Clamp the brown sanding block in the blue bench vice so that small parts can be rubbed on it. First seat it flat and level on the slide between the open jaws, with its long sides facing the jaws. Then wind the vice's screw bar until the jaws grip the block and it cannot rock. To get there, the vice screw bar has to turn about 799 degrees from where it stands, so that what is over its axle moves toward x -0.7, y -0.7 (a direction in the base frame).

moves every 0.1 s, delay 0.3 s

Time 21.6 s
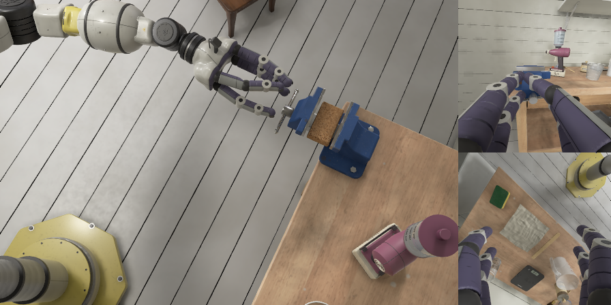C573 R470744109500600500472500596202t529383735i529616735m471616735r471384735e358663070 L528785379584500446446500416000t529472735i529455752m471475750r471525750e341796444

Lt480512498i500544455m500510460r500491460
Lt476525500i500528432m500499435r500501435
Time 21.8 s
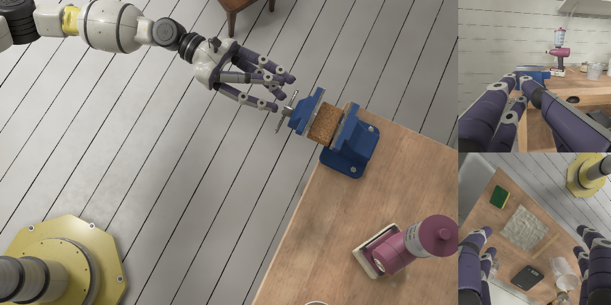C573 R470744109500600500472500596202t529383735i529616735m471616735r471384735e358663070 L527785379584500446446500416000t529467732i529451752m471480749r471520749e341796444

Lt482529503i500521434m500497445r500502445
Lt495512500i500500465m500494470r500506470
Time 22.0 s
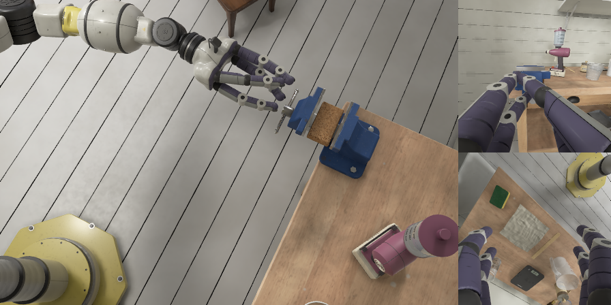C573 R470744109500600500472500596202t529383735i529616735m471616735r471384735e358663070 L527785379584500446446500416000t526470732i529457748m471489740r471511740e341796444

Lt495509500i500492494m500495488r500505488
Li500498494m500496494r500504494
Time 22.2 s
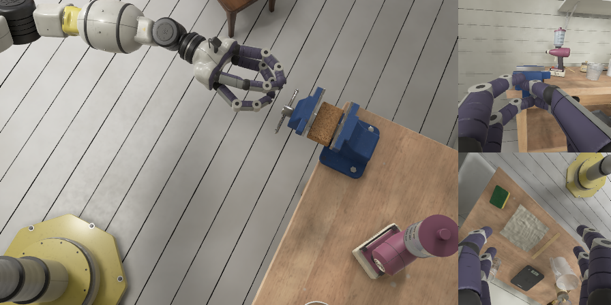C573 R470744109500600500472500596202t529383735i529616735m471616735r471384735e358663070 L527785379584500446446500416000t506489733i529486699m471488695r471512695e341796444

Lt497504501m500498496
L502501496t499503502i500501495
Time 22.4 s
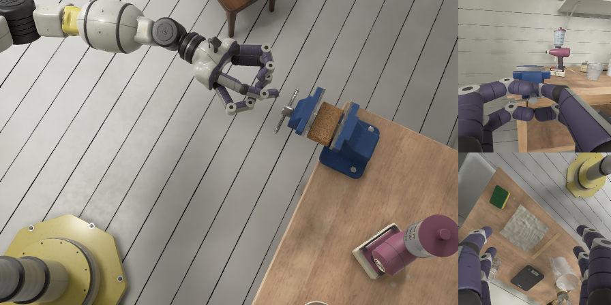C573 R470744109500600500472500596202t529383735i529616735m471616735r471384735e358663070 L527785379584500446446500416000t504497733i529481680m471485679r471515679e341796444

L506502490t500499500i500501499
L511504483t500498500i500501499
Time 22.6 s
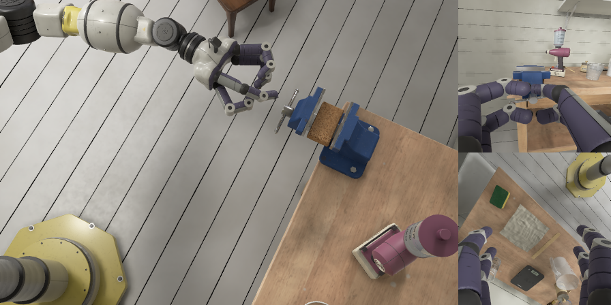C573 R470744109500600500472500596202t529383735i529616735m471616735r471384735e358663070 L527785379584500446446500416000t500502733i529480677m471483674r471517674e341796444

L515508478t501497499
L514513475
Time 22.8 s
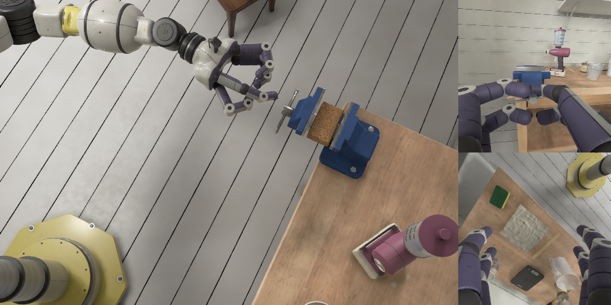C573 R470744109500600500472500596202t529383735i529616735m471616735r471384735e359663070 L528785378584500446446500416000t500503735i529480674m471482674r471518674e342796444

L511515475t500500501i500501500
L505518478t500500501
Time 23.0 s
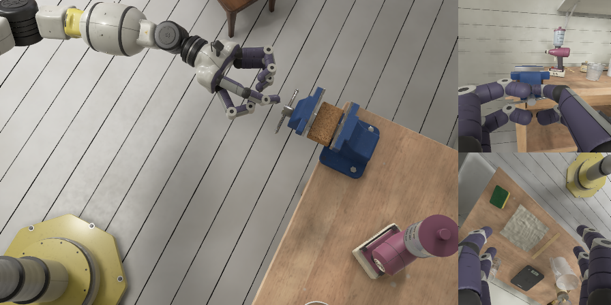C573 R470744109500600500472500596202t529383735i529616735m471616735r471384735e359663070 L531785374584500446446500416000t500501734i529481674m471482674r471518674e346797441

L500523481i500501500
L497533487
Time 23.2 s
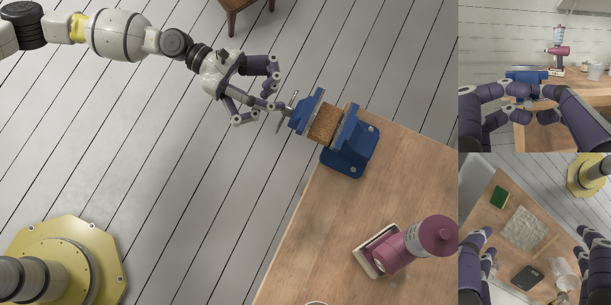C573 R470744109500600500472500596202t529383735i529616735m471616735r471384735e359663070 L533788369584500445445500416000t500500734i529481673m471482674r471518674e348799438

L498541493e493538472
L503550506500500500500t498501500
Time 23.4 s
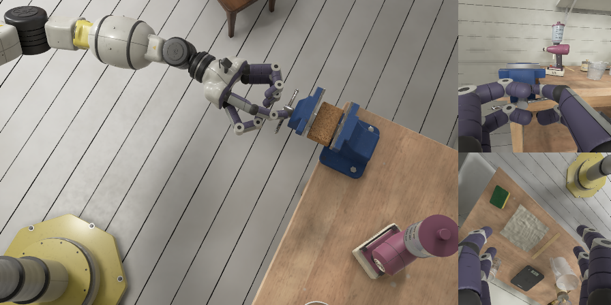C573 R470744109500600500472500596202t529383735i529616735m471616735r471384735e359663070 L534792365584500446446500416000t500500735i529482673m471482674r471518674e349802436

L511552521e502542458
L519538539t496499499e511525465
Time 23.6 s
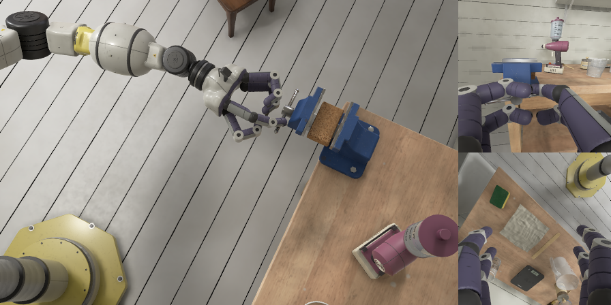C573 R470744109500600500472500596202t529383735i529616735m471616735r471384735e359663070 L534798362584500446446500416000t503498735i529482673m471482674r471518674e348808431

L524519550t497496497
L525492552t497496497
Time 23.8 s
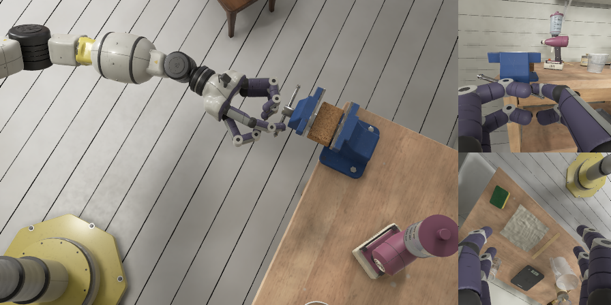C573 R470744109500600500472500596202t529383735i529616735m471616735r471384735e358663069 L535807363584500445445500416000t502503737i529482673m471482674r471518674e348816423

R500500500 L522472546t499491495
L515453532
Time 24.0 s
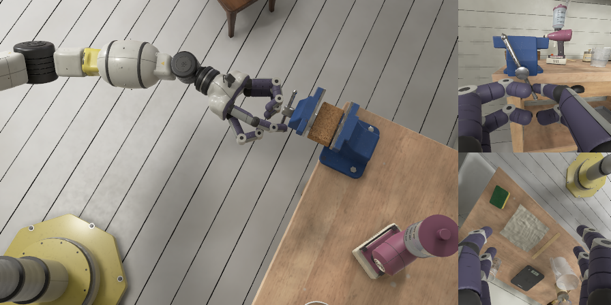C573 R470744109500600500472500596202t529383735i529616735m471616735r471384735e358663070 L539814371583499445445500417000t500508738i529482673m471482674r471518674e352819417

L507440516t500488496
L496439494t500492497
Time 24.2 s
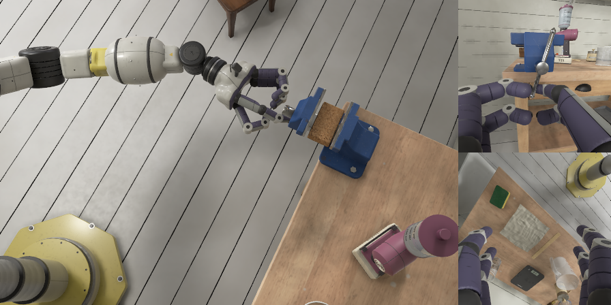C573 R470744109500600500472500596202t529383735i529616735m471616735r471384735e359663070 L544813380583499444444500417002t498510738i529482673m471482674r471518674e357814417

L487446473t501497499
R499501499 L481470456
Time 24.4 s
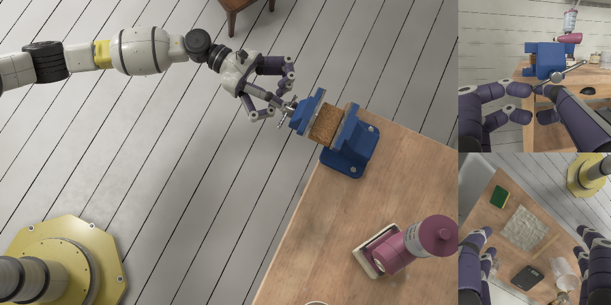C573 R470744109500600500472500596202t529383735i529616735m471616735r471384735e359663070 L546804385583500445445500417000t499502734i529482673m471482674r471518674e359809422

L477489448
L478513449t501510504
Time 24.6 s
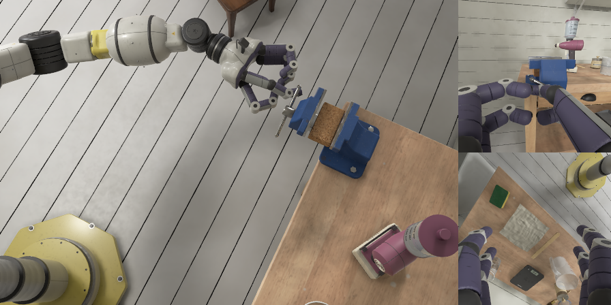C573 R470743109500600500472500596202t529383735i529616735m471616735r471384735e359663070 L545792384584500446446500416000t499494731i529482673m471482674r471518674e356804428

L482534456
L491550472t500515505e491535476
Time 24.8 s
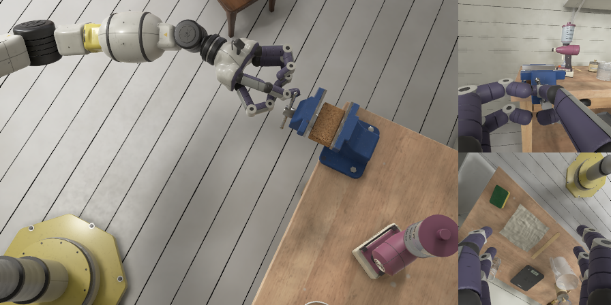C573 R470744109500600500472500596202t529383735i529616735m471616735r471384735e359663070 L541787376585501447447500415000t500489729i529482673m471482674r471518674e352803432

L498560489t498516505
R501500500 L508559511t497517506
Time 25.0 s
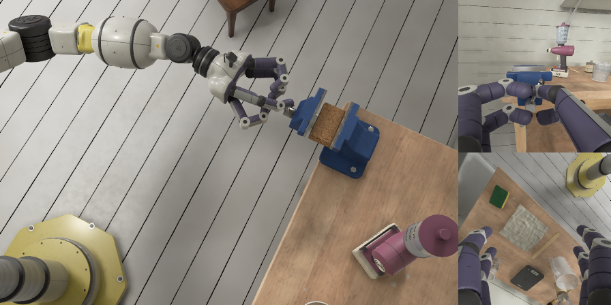C573 R470744109500600500472500596202t529383735i529616735m471616735r471384735e358663070 L536790367585500448448500415000t502487728i529482673m471482674r471518674e349806432

L517548531t497508502
R500500500 L523524545t497502500
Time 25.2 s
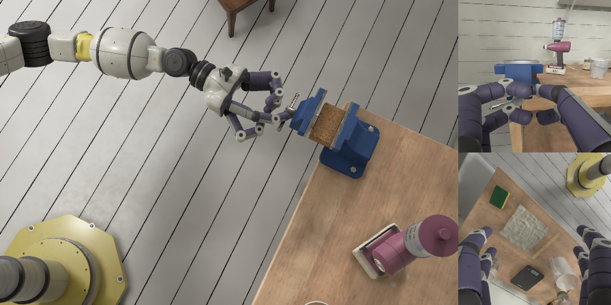C573 R469744109500600500472500596202t529383735i529616735m471616735r471384735e358663070 L535799362585500447447501415000t504495731i529482673m471482674r471518674e348813426

L525504550t498495498
L524480548t498497499
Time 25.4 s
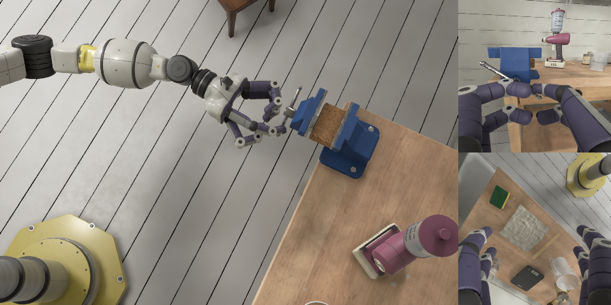C573 R470744109500600500472500596202t529383735i529616735m471616735r471384735e358663070 L537811364584500446446501416001t502508736i529482673m471482674r471518674e350819418

L519460538t499488496
L511446522t500488496
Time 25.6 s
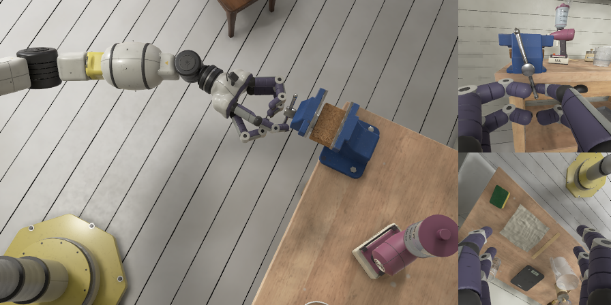C573 R470744109500600500472500596202t529383735i529616735m471616735r471384735e358663070 L542814373583499445445500417008t500516738i529482673m471482674r471518674e355818415

L501436504
R499499500 L491440481
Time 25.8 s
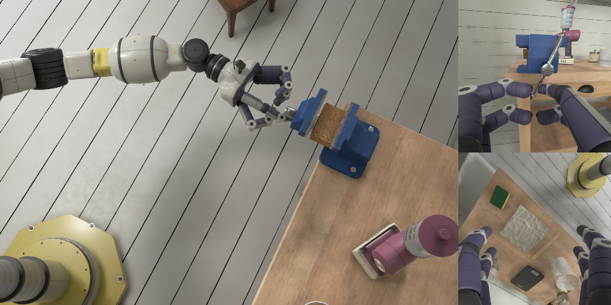C573 R470744109500600500472500596202t529383735i529616735m471616735r471384735e358663070 L546811381583499444444500417009t498517738i529482673m471482674r471518674e360813417

L483456461t500498500e485483528
R501501499 L479482450
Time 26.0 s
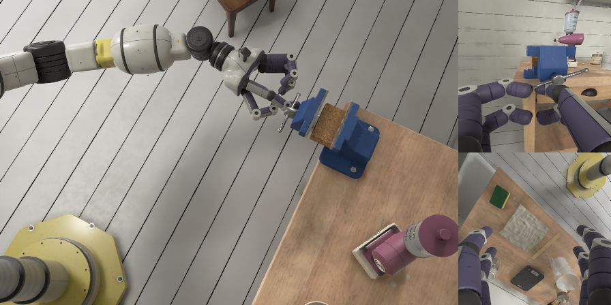C573 R470744109500600500472500596202t529383735i529616735m471616735r471384735e359663070 L548801385584500445445500416000t499505734i529482673m471482674r471518674e359808422

L477501446t501508503
L481524452t501509504
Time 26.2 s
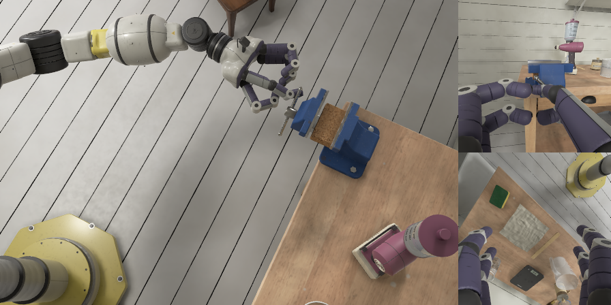C573 R470743109500600500472500596202t529383735i529616735m471616735r471384735e359663070 L545790382584501446446500416000t499499732i529482673m471482674r471518674e356804428

L486543462t500516506
R500500500 L495555480t499517506
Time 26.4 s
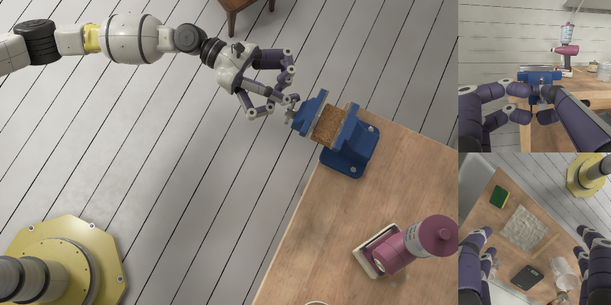C573 R470744109500600500472500596202t529383735i529616735m471616735r471384735e359663070 L540787373585501447447500415000t499494730i529482673m471482674r471518674e352804432

L503560500t498517505
L513550523
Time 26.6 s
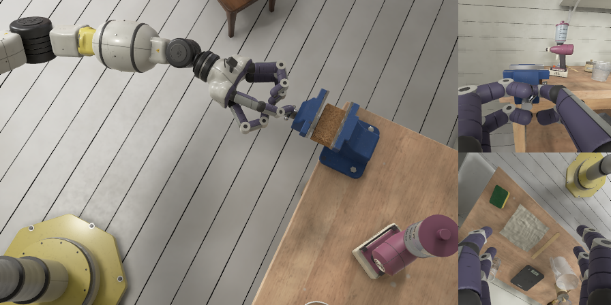C573 R470744109500600500472500596202t529383735i529616735m471616735r471384735e359663070 L537792364585500448448500415000t502493730i529482673m471482674r471518674e350808430

R500500500 L520534540t498499499
L523512546t498494497
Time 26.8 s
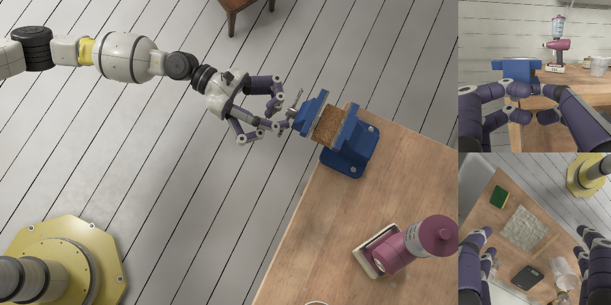C573 R469744109500600500472500596202t529383735i529616735m471616735r471384735e358663070 L537803361584500446446501416000t502508736i529482673m471482674r471518674e350816422

L522492545t498490497
L518480536t498498500
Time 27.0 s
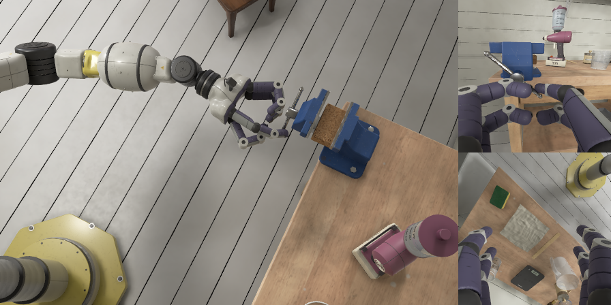C573 R470744109500600500472500596202t529383735i529616735m471616735r471384735e358663070 L540812366584499445445500416007t502515738i529482673m471482674r471518674e353820415

L511478525t500489497
L505483513t501486496
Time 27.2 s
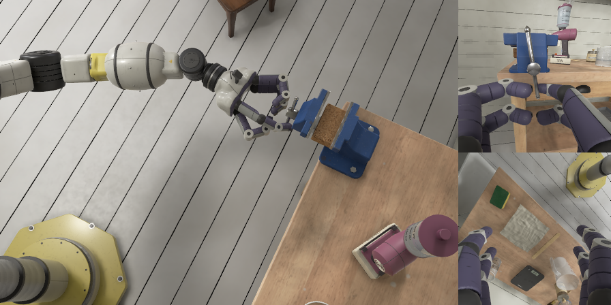C573 R470744109500600500472500596202t529383735i529616735m471616735r471384735e358663070 L544814374583499445445500417009t500517738i529482673m471482674r471518674e358818414

R500500500
L501496503t501492497
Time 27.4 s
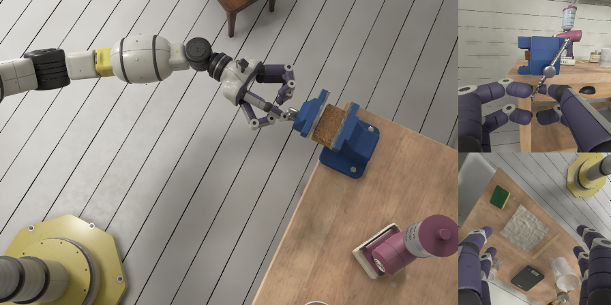C573 R470744109500600500472500596202t529383735i529616735m471616735r471384735e358663070 L547810381583499445445500417009t498517739i529482673m471482674r471518674e360814415

R500500501 L500499501
Lt500502501
